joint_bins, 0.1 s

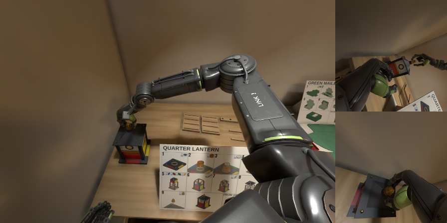R joints 103 32 -115 96 81 -37 29, 538 -57 231, 1 0 -100, 74 67 0, 32, tips 14 24 124, 24 71 125, 6 71 126, -10 41 63, -22 40 57. L joints -49 11 -4 125 118 -21 -11, 272 99 151, 42 -90 8, -88 -39 26, 26, tips 15 -27 124, 21 -67 125, 4 -67 126, -12 -68 122, -27 -70 109. Torso joints 462. Base. Camera 96 -38 678, 67 -34 -66, -45 -89 0

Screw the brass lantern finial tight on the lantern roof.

116 129 144 116 153 117 77 86 128 128 128 128 128 128 128 128 128 128 128 128 128 128 128 128 128 128 127 128 127 128 68 128 128 128 128 128 128 128 128 128 128 128 128 128 128 128 129 128 128 128
